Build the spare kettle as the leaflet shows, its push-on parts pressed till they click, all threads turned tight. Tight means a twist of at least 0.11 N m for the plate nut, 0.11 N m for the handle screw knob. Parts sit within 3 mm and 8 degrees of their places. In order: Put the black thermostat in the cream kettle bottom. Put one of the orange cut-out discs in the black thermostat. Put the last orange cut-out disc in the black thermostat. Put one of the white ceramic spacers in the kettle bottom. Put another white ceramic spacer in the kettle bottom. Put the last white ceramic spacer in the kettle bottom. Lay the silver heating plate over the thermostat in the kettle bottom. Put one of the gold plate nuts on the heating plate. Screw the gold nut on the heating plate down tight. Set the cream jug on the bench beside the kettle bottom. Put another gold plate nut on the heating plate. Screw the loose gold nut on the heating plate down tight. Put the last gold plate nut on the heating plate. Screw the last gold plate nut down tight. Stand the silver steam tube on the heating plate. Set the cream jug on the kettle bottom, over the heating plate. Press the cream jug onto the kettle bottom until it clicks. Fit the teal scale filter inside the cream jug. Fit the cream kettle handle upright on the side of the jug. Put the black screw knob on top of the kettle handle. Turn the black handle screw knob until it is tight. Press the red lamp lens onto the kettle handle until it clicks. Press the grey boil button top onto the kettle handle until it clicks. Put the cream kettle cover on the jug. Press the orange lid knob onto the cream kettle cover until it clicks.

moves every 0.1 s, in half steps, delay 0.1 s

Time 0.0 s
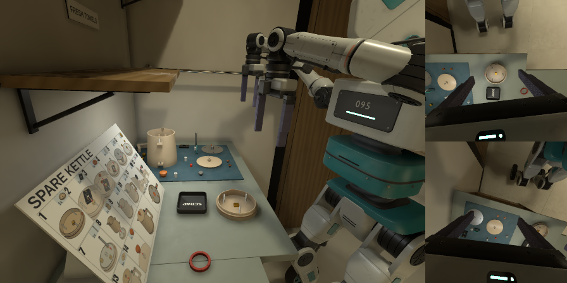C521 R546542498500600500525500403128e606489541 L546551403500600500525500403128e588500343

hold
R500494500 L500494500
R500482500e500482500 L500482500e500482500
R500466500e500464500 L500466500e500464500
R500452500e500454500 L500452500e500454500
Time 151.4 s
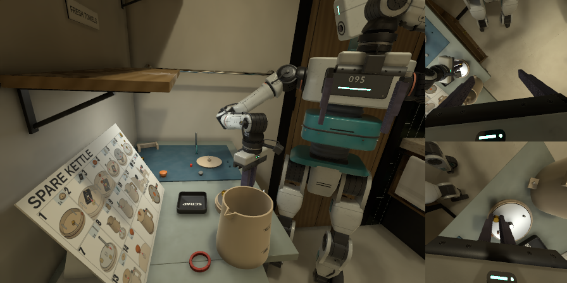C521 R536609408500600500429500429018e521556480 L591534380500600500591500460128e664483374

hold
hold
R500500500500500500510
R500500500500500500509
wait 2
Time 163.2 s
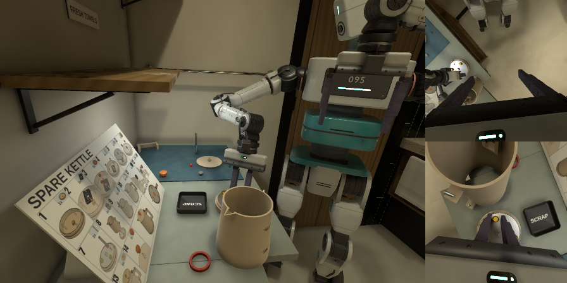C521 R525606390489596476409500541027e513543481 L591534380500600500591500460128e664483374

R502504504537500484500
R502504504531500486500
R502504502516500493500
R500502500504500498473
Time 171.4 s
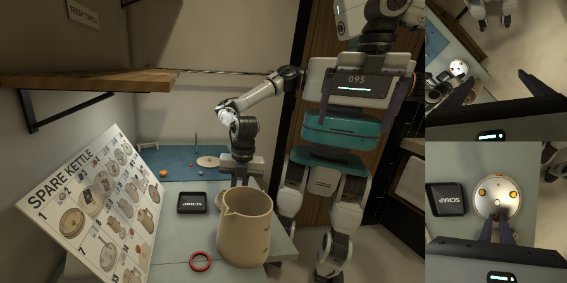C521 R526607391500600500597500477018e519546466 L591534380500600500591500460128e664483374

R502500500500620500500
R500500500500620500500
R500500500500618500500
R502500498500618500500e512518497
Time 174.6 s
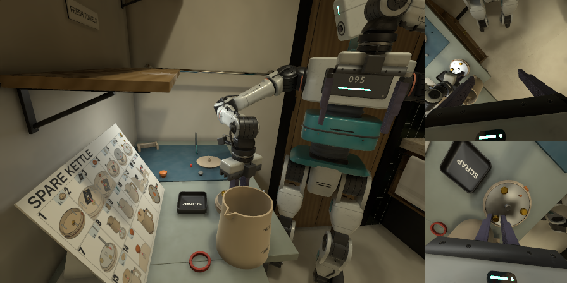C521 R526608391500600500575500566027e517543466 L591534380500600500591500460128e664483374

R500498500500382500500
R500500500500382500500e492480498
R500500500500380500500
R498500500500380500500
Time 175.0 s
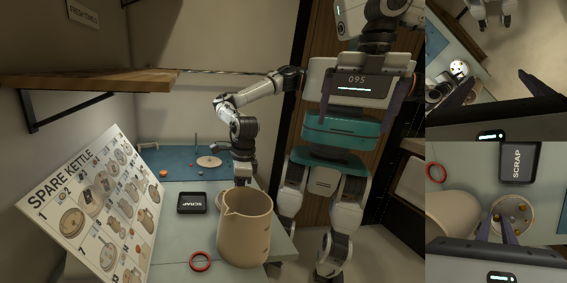C521 R526608391500600500496500600027e516540465 L591534380500600500591500460128e664483374

R500500500500390500474
R500500500498432500500
R500500500500474500500
R500500500500496500500
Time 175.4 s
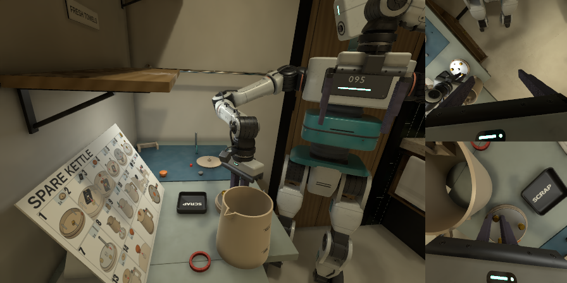C521 R526608391500600500436500577018e515538465 L591534380500600500591500460128e664483374

hold
hold
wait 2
R500500500500550500500
R500500500500600500500
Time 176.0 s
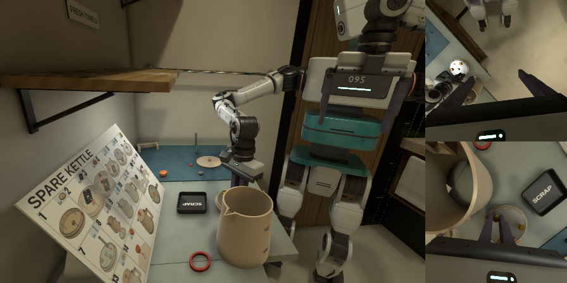C521 R526608391500600500436500577017e515538465 L591534380500600500591500460128e664483374

R500500500500618500500
R500500500500618500500
R500500500500618500500e502506500
R500500500500620500500
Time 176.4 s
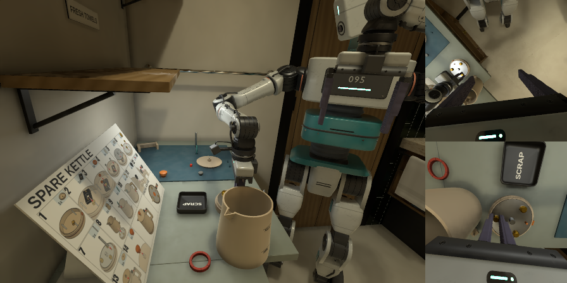C521 R526608391500600500512500599017e516541466 L591534380500600500591500460128e664483374

R500500500500620500500
R500500500500618500500
R500500500500618500500
R500500500500620500500
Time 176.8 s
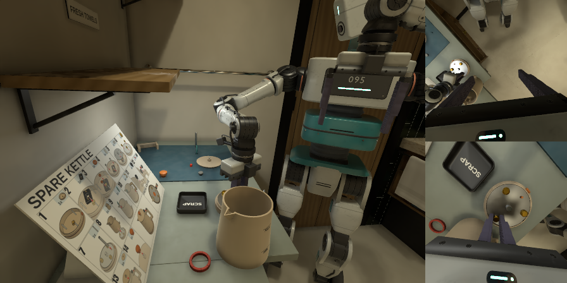C521 R526608391500600500585500553017e517543466 L591534380500600500591500460128e664483374

R500500500500620500500
R500500500500618500500
R500500500500618500500
R500500500500620500500
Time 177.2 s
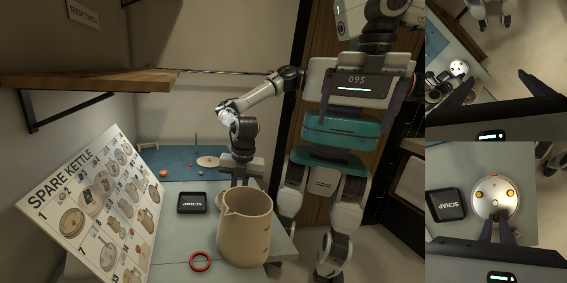C521 R526608391500600500594500467017e519547465 L591534380500600500591500460128e664483374

R500500500500620500500e510514500
R500500500500618500500
R500500500500618500500
R500500500500620500500
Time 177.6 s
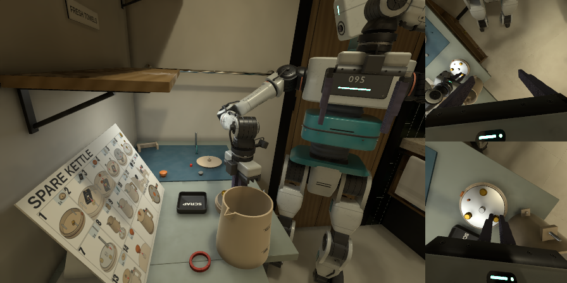C521 R526608391500600500533500406017e522551465 L591534380500600500591500460128e664483374

R500500500500620500500
R500500500500618500500
R500500500500618500500e518522495
R500500500500612500510
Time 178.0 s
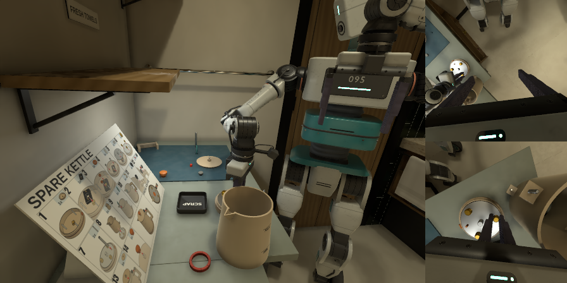C521 R526608391500600500447500415017e526556464 L591534380500600500591500460128e664483374

R500500500500570500500
R500500500500524500500
hold
hold
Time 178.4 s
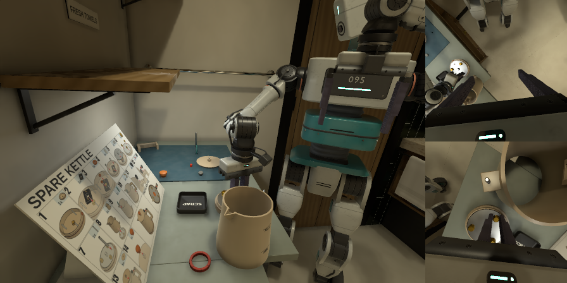C521 R526608391500600500411500455027e529560464 L591534380500600500591500460128e664483374

hold
R500500500500492500500
R500500500500450500500
R500500500500406500500
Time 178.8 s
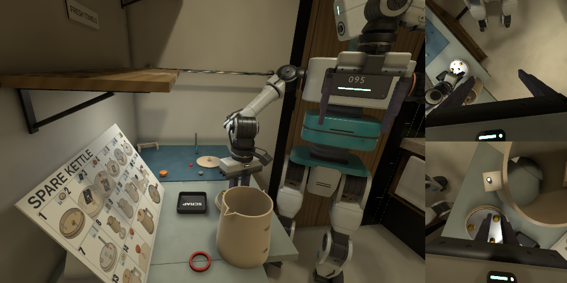C521 R526608391500600500414500448027e529559464 L591534380500600500591500460128e664483374

R500500500500386500500
R500500500500384500500e476472505
R500500500500382500500
R500500500500382500500
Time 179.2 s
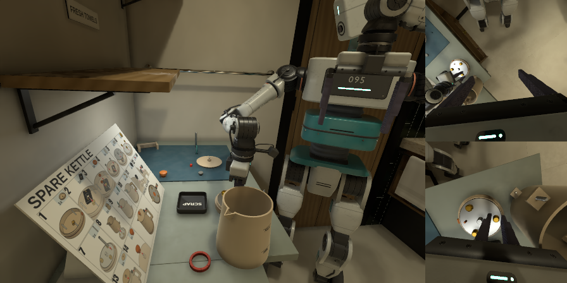C521 R526608391500600500482500402027e525555465 L591534380500600500591500460128e664483374

R500500500500382500500
R500500500500382500500
R502500500500382500500
R500500500500382500500
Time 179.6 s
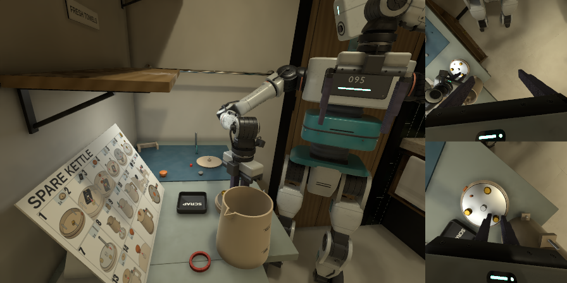C521 R526608391500600500565500424027e521550465 L591534380500600500591500460128e664483374

R500500500502382500500
R500500500502384500500
R498500500500384500500
R500500502500382500500e488478503
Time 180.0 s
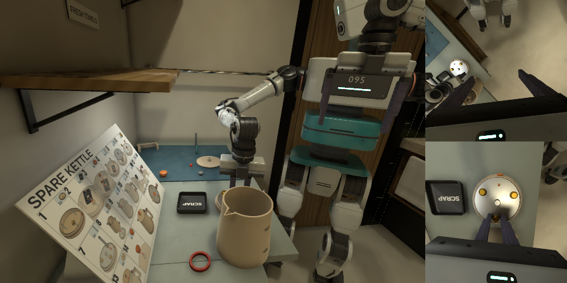C521 R526608391500600500600500502027e519546465 L591534380500600500591500460128e664483374

R500500500500382500500
R500500500500382500500
R500500500500382500500
R500500500500382500500
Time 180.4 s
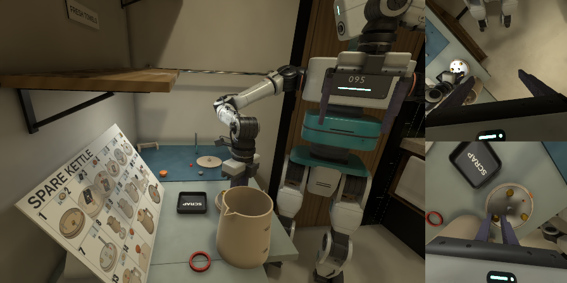C521 R526608391500600500561500579027e517542466 L591534380500600500591500460128e664483374

R500498498500382500500
R500500500500382500500
R500500500500382500500
R500500500500382500500
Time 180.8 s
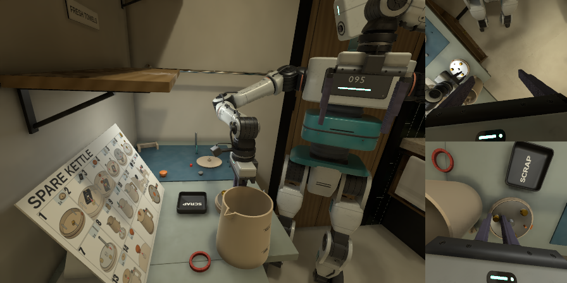C521 R526608391500600500477500597027e516540465 L591534380500600500591500460128e664483374

R500500500500382500500
R500500500500390500484
R500500500500432500500
R500500500500476500500
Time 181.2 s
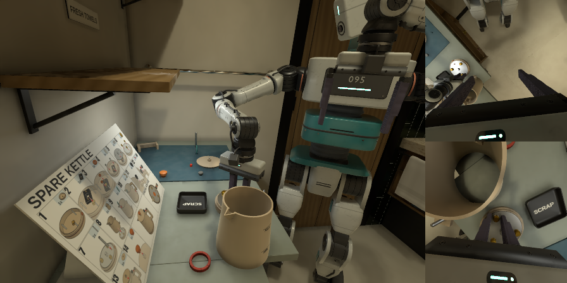C521 R526608391500600500413500550027e515537465 L591534380500600500591500460128e664483374

hold
hold
hold
R500498500500508500500
R500500500500546500490e498496500
